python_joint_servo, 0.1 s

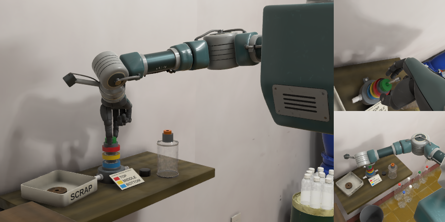R joints 85 -1 -96 75 -128 103 -61, 590 93 123, 4 -3 -100, 71 -70 5, 45, tips 15 19 124, 24 78 125, 6 79 125, -10 40 65, -21 39 59. Torso joints 732. Base. Camera -334 798 412, 70 -69 -19, -70 -71 0
arm.servo_j([1.490, -0.011, -1.674, 1.310, -2.228, 1.801, -1.065])
arm.gripper.move(0.045)
arm.move_thumb(0.015, 0.019, 0.124)
arm.move_index(0.024, 0.078, 0.125)
arm.move_middle(0.006, 0.079, 0.125)
arm.move_ring(-0.010, 0.040, 0.065)
arm.move_little(-0.021, 0.039, 0.059)
torso.move(0.732)
base.move(0.000, 0.000, 0.000)

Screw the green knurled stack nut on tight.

arm.servo_j([1.525, 0.109, -1.718, 1.489, -2.276, 1.596, -1.296])
arm.gripper.move(0.043)
arm.move_thumb(0.015, 0.016, 0.124)
arm.move_index(0.024, 0.073, 0.125)
arm.move_middle(0.006, 0.074, 0.125)
arm.move_ring(-0.010, 0.040, 0.066)
arm.move_little(-0.021, 0.039, 0.060)
base.move(0.000, 0.000, 0.001)
